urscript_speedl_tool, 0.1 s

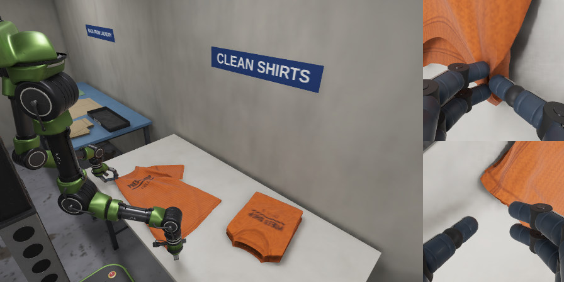R -166 951 738, -12 84 54, -18 -55 82, 28, tips 0 -23 146, 12 22 147, -12 22 147. L -615 978 1254, 41 83 38, -61 56 -57, 0, tips 0 5 144, 12 -12 147, -12 -9 147. Base. Camera 1017, 0 50 87, 100 1 0

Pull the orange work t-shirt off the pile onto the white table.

speedl(in_tool([-0.004, -0.011, 0.026, -0.11, 0.32, -0.43]), a=5) # right
rq_move(198) # right
set_thumb([0.000, 0.000, 0.000]) # right
set_index([0.000, 0.000, 0.000]) # right
set_middle([0.000, 0.000, 0.000]) # right
speedl(in_tool([0.000, 0.000, 0.000, 0.00, 0.00, 0.00]), a=5) # left
rq_move(255) # left
set_thumb([0.000, 0.000, 0.000]) # left
set_index([0.000, 0.000, 0.000]) # left
set_middle([0.000, 0.000, 0.000]) # left
set_base([0.000, 0.000, 0.00])
